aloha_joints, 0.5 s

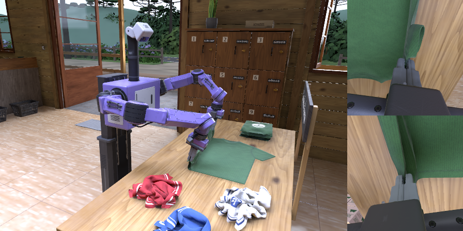R joints 96 29 73 87 -37 -105 -5, 479 -111 860, -30 -1 -95, 95 3 -30, 4. L joints 114 51 62 106 -41 -99 -9, 467 223 917, -13 0 -99, -99 -3 13, 5. Torso joints 702. Base. Camera 915 -1132 1414, -45 85 -29, 88 47 2
[1.994, 0.896, 1.085, 1.851, -0.724, -1.734, -0.157, 0.05, 1.675, 0.512, 1.273, 1.522, -0.645, -1.829, -0.080, 0.04, 0.702, 0.000, 0.000, 0.000]

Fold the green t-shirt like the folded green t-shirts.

[1.858, 0.664, 1.102, 1.406, -0.644, -1.764, -0.359, 0.06, 1.631, 0.378, 1.257, 1.234, -0.479, -1.971, -0.160, 0.00, 0.702, 0.000, 0.000, 0.000]
